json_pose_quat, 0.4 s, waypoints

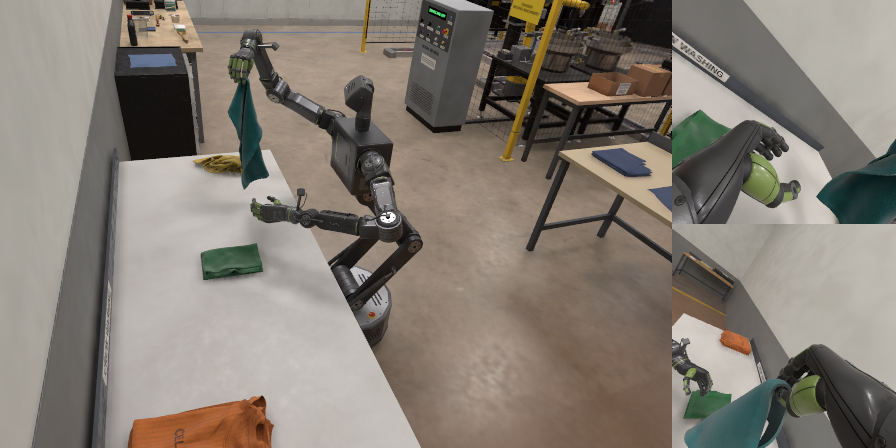R 498 -99 1410, 23 45 -86, 40 76 51, 0, tips 15 43 122, 21 58 125, 4 58 125, -12 54 122, -28 56 109. L 491 174 1040, 18 -98 -12, -98 -18 1, 45, tips 15 -17 124, 21 -77 125, 4 -77 125, -13 -78 122, -28 -79 110. Base. Camera 802 1637 2001, -32 -75 -58, -94 34 8
{"right": {"position": [0.498, -0.099, 1.410], "rotation": [0.061, 0.233, 0.936, 0.257], "gripper": 0.000, "thumb": [0.015, 0.043, 0.122], "index": [0.021, 0.058, 0.125], "middle": [0.004, 0.058, 0.125], "ring": [-0.012, 0.054, 0.122], "little": [-0.028, 0.056, 0.109]}, "left": {"position": [0.491, 0.174, 1.040], "rotation": [0.428, 0.578, -0.476, 0.507], "gripper": 0.045, "thumb": [0.015, -0.017, 0.124], "index": [0.021, -0.077, 0.125], "middle": [0.004, -0.077, 0.125], "ring": [-0.013, -0.078, 0.122], "little": [-0.028, -0.079, 0.110]}, "base": [0.000, 0.000, 0.000]}

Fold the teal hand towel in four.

{"right": {"position": [0.492, -0.092, 1.416], "rotation": [0.034, 0.136, 0.955, 0.261], "thumb": [0.017, 0.053, 0.118], "index": [0.021, 0.050, 0.122], "middle": [0.004, 0.056, 0.123]}, "left": {"position": [0.493, 0.157, 1.021], "rotation": [0.452, 0.553, -0.481, 0.509], "index": [0.021, -0.076, 0.125], "little": [-0.028, -0.080, 0.110]}}
